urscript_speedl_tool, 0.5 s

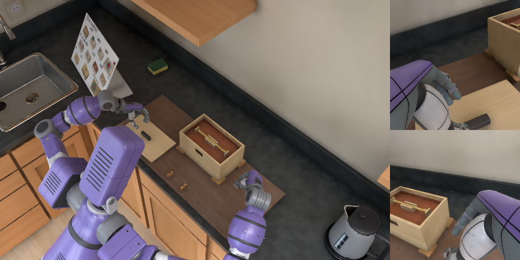R 176 1362 810, -47 81 35, 59 0 81, 11, tips 15 28 125, 15 66 125, 7 43 74, -10 40 66. L -245 1489 1198, 24 94 -25, -71 0 -70, 38, tips 15 -20 124, 24 -74 125, 6 -73 125, -10 -40 66. Base. Camera 1596, 0 79 61, 100 -1 0

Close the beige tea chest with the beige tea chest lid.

speedl(in_tool([0.000, 0.000, 0.000, 0.00, 0.00, 0.00]), a=5) # right
rq_move(225) # right
set_thumb([0.000, 0.000, 0.000]) # right
set_index([0.000, 0.000, 0.000]) # right
set_middle([0.000, 0.000, 0.000]) # right
set_ring([0.000, 0.000, 0.000]) # right
speedl(in_tool([0.000, -0.001, 0.110, 0.00, 0.00, 0.00]), a=5) # left
rq_move(154) # left
set_thumb([0.000, 0.000, 0.000]) # left
set_index([0.000, 0.000, 0.000]) # left
set_middle([0.000, 0.000, 0.000]) # left
set_ring([0.000, 0.000, 0.000]) # left
set_base([0.000, 0.000, 0.000])
